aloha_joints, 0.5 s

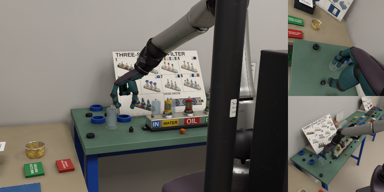R joints 7 16 11 98 33 44 -65, 537 113 108, 0 -1 -100, 66 75 -1, 38, tips 15 20 125, 24 73 126, 6 73 125, -10 40 66, -21 40 59. Torso joints 585. Base. Camera -508 519 409, 88 -41 -23, -41 -91 2
[0.117, 0.274, 0.193, 1.714, 0.576, 0.771, -1.140, 0.39, 0.015, 0.020, 0.125, 0.024, 0.073, 0.126, 0.006, 0.073, 0.125, -0.010, 0.040, 0.066, -0.021, 0.040, 0.059, 0.585, 0.000, 0.000, 0.000]

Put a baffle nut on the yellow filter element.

[-0.133, 0.415, 0.238, 1.699, 0.479, 0.527, -0.929, 0.40, 0.015, 0.020, 0.125, 0.024, 0.073, 0.126, 0.006, 0.073, 0.126, -0.010, 0.040, 0.066, -0.022, 0.039, 0.059, 0.585, 0.000, 0.000, 0.000]
